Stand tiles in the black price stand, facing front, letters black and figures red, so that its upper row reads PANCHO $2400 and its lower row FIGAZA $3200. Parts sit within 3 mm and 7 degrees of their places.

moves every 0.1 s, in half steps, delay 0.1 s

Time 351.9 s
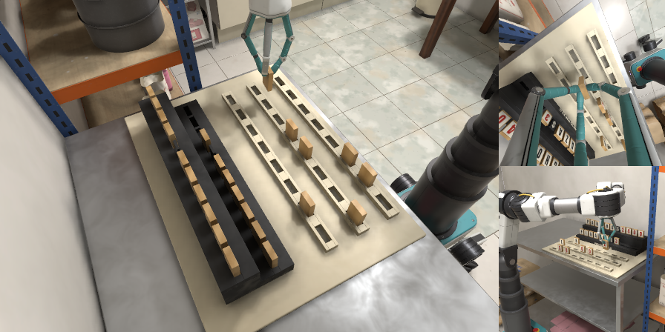C555 R503625404495600496583502445007t500492697i512509699m495499697e547549489

R377456419498498499500
R375460418498498499500i483487492m513499496
R377466419498498499500e437474388
R381490420497498501500i483486492e443486390
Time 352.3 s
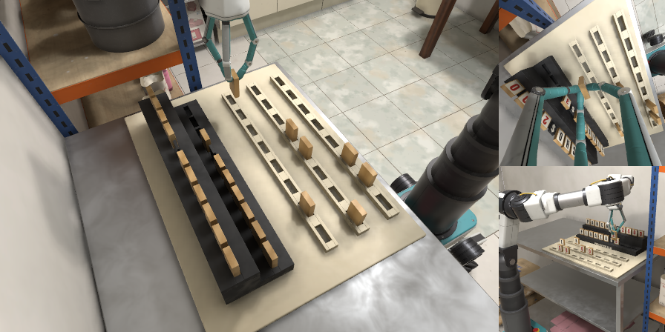C555 R484619393497600496584500445007t500492697i513508699m495499697e535542474

R391520428497498501500
R413562443497498501500
R439592460
R466598476
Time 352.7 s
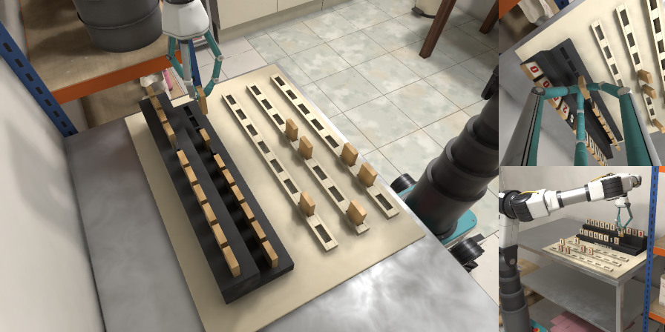C555 R467622382498600495584499446007t500492697i513508699m495499697e526541457

R485586489
R497554495
R503528499
hold
